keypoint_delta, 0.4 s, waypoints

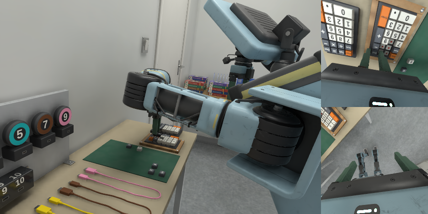R 331 165 887, 0 100 0, 68 0 73, 110. L 16 359 909, 0 100 0, -30 0 -95, 24. Base. Camera 398, 3 27 96, 99 -10 0

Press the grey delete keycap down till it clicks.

R500500500 L500496500
